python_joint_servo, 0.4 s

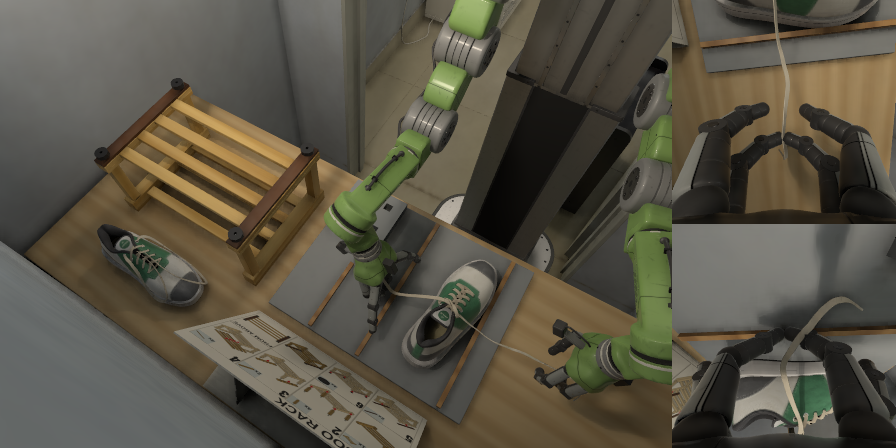R joints 0 5 28 72 72 -132 -125, 524 -97 45, 0 39 -92, -100 -1 0, 0, tips 18 -6 146, 18 8 146, -18 93 134, -18 -92 137. L joints 13 -11 79 39 68 -140 39, 511 240 126, 0 -24 -97, -100 9 -2, 32, tips 18 24 147, 18 -24 146, -18 -6 143, -18 6 143. Torso joints 750. Base. Camera 878 60 1024, -38 -31 -87, -57 82 -4
right.servo_j([-0.007, 0.095, 0.491, 1.264, 1.256, -2.307, -2.189])
right.gripper.move(0.000)
right.move_thumb(0.018, -0.006, 0.146)
right.move_index(0.018, 0.008, 0.146)
right.move_middle(-0.018, 0.093, 0.134)
right.move_ring(-0.018, -0.092, 0.137)
left.servo_j([0.234, -0.196, 1.374, 0.677, 1.184, -2.439, 0.681])
left.gripper.move(0.032)
left.move_thumb(0.018, 0.024, 0.147)
left.move_index(0.018, -0.024, 0.146)
left.move_middle(-0.018, -0.006, 0.143)
left.move_ring(-0.018, 0.006, 0.143)
torso.move(0.750)
base.move(0.000, 0.000, 0.000)

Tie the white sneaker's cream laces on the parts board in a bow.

right.servo_j([-0.004, 0.092, 0.491, 1.282, 1.143, -2.344, -2.200])
right.move_thumb(0.018, -0.005, 0.145)
right.move_index(0.018, 0.007, 0.146)
left.gripper.move(0.033)
left.move_middle(-0.018, 0.004, 0.138)
left.move_ring(-0.018, -0.004, 0.138)
